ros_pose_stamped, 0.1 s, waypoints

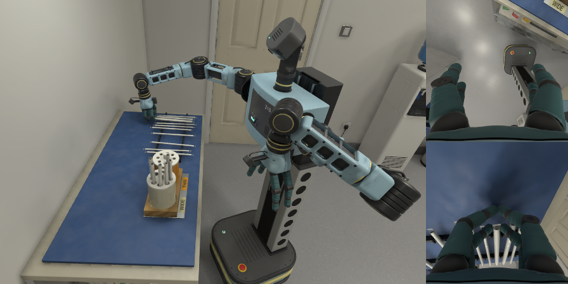R 452 -523 43, -18 -2 -98, -37 -92 8, 0, tips 18 -6 131, 19 7 131, -19 13 131, -19 -14 131. L 302 329 290, 0 0 -100, 0 -100 0, 112, tips 19 66 131, 19 -66 131, -19 -66 131, -19 66 131. Base. Camera 668 727 795, -35 -73 -58, -92 39 7
right_pose: {position: {x: 0.4525, y: -0.5234, z: 0.0431}, orientation: {x: 0.977, y: -0.193, z: -0.087, w: 0.026}}
right_gripper: {position: 0.0000}
right_thumb: {thumb_x: 0.0185, thumb_y: -0.0061, thumb_z: 0.1307}
right_index: {index_x: 0.0186, index_y: 0.0072, index_z: 0.1310}
right_middle: {middle_x: -0.0186, middle_y: 0.0128, middle_z: 0.1315}
right_ring: {ring_x: -0.0186, ring_y: -0.0143, ring_z: 0.1311}
left_pose: {position: {x: 0.3018, y: 0.3292, z: 0.2901}, orientation: {x: -1.000, y: 0.000, z: 0.001, w: 0.001}}
left_gripper: {position: 0.1117}
left_thumb: {thumb_x: 0.0185, thumb_y: 0.0661, thumb_z: 0.1310}
left_index: {index_x: 0.0186, index_y: -0.0661, index_z: 0.1310}
left_middle: {middle_x: -0.0186, middle_y: -0.0661, middle_z: 0.1310}
left_ring: {ring_x: -0.0186, ring_y: 0.0661, ring_z: 0.1310}
base: {forward: 0.0000, left: 0.0000, turn_left: 0.000}

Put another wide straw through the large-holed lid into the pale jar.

right_pose: {position: {x: 0.4735, y: -0.4464, z: 0.1464}, orientation: {x: 0.995, y: -0.073, z: 0.029, w: -0.069}}
right_thumb: {thumb_x: 0.0185, thumb_y: -0.0054, thumb_z: 0.1301}
right_index: {index_x: 0.0186, index_y: 0.0045, index_z: 0.1301}
right_middle: {middle_x: -0.0186, middle_y: 0.0091, middle_z: 0.1295}
right_ring: {ring_x: -0.0186, ring_y: -0.0109, ring_z: 0.1301}
left_pose: {position: {x: 0.3017, y: 0.3303, z: 0.2899}, orientation: {x: -1.000, y: 0.000, z: 0.000, w: 0.001}}
base: {forward: 0.0003, left: 0.0005, turn_left: 0.000}
